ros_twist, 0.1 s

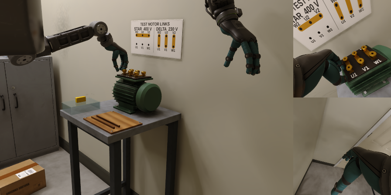R 629 -65 277, 3 3 -100, -7 -100 -3, 96, tips 15 -12 123, 21 106 124, 4 106 125, -13 107 122. L 493 563 190, 3 -8 -100, -97 -25 -1, 21, tips 15 -29 124, 21 -65 125, 4 -66 126, -12 -66 121. Base. Camera 30 -580 370, 46 85 -26, 88 -47 2

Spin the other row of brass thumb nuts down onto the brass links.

right_twist: {linear: {x: 0.000, y: 0.000, z: 0.000}, angular: {x: 0.00, y: 0.00, z: 0.00}}
right_gripper: {position: 0.096}
right_thumb: {thumb_x: 0.000, thumb_y: 0.000, thumb_z: 0.000}
right_index: {index_x: 0.000, index_y: 0.000, index_z: 0.000}
right_middle: {middle_x: 0.000, middle_y: 0.000, middle_z: 0.000}
right_ring: {ring_x: 0.000, ring_y: 0.000, ring_z: 0.000}
left_twist: {linear: {x: 0.043, y: -0.194, z: -0.002}, angular: {x: 0.00, y: 0.00, z: 0.00}}
left_gripper: {position: 0.020}
left_thumb: {thumb_x: 0.000, thumb_y: 0.000, thumb_z: 0.000}
left_index: {index_x: 0.000, index_y: 0.000, index_z: 0.000}
left_middle: {middle_x: 0.000, middle_y: 0.000, middle_z: 0.000}
left_ring: {ring_x: 0.000, ring_y: 0.000, ring_z: 0.000}
cmd_vel: {linear: {x: 0.000, y: 0.000}, angular: {z: 0.00}}
